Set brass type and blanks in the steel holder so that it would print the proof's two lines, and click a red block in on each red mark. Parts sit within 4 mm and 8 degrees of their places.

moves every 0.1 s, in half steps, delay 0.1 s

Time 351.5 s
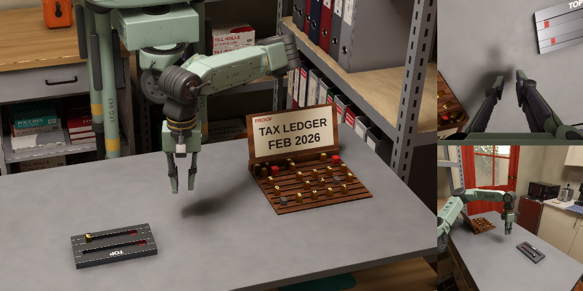C531 R483725588500600500400500492023e539675658

R581498543502430501500e533520569
R583500544503430499500e526512572
R583500544501430498500e516496578
R585500545501430498500
R585502545500430500500
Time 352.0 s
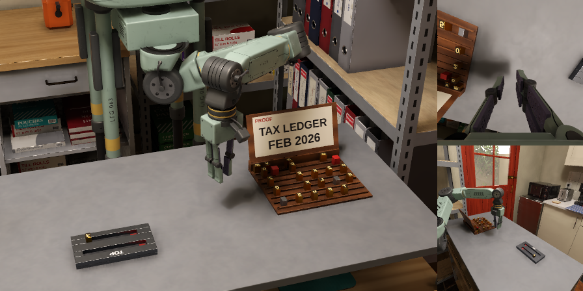C531 R502724598500600500422500438023e546676679

R585504545502430501500
R592504549502430501500
R592506549501434498500
R594510550501434498500e502516567
R594514550501436498500e508536559
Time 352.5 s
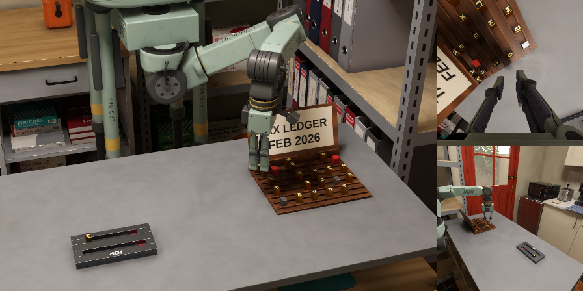C531 R528725612499600500481500402023e546674700

R587520546500446500500e504530550
R573524538501456498500e497514542
R550528525501468498500
R526532515501480498500
R512530507
